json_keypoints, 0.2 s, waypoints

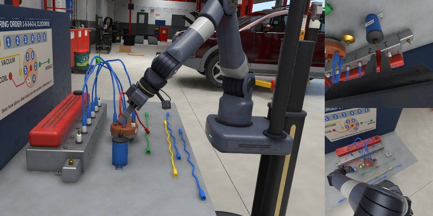R 523 284 985, 57 -10 -82, 17 99 0, 14. Base. Camera 456 1227 1293, -6 -96 -27, -100 5 6
{"arm": {"points": [455.0, 295.8, 1082.9, 519.9, 267.0, 984.7, 525.6, 300.8, 984.5]}, "base": [0.0, 0.0, 0.000]}

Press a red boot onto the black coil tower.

{"arm": {"points": [455.7, 295.2, 1082.2, 521.3, 272.5, 983.8, 524.9, 292.3, 983.7]}, "base": [0.4, 0.3, -0.001]}
